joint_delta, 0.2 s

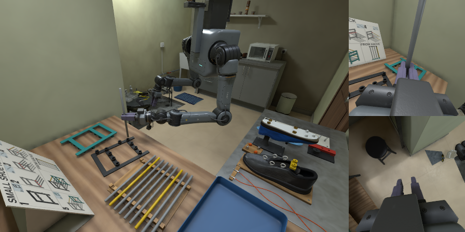R joints -22 8 -9 128 -3 -88 3, 352 -207 45, 29 0 -96, 21 -98 6, 24. L joints -5 10 -7 105 -9 -7 11, 595 177 181, 96 -28 -2, -28 -96 1, 10. Torso joints 482. Base. Camera 585 985 644, -29 -81 -51, -95 32 3

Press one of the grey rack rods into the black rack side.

L504500496481499524493490 B500500500
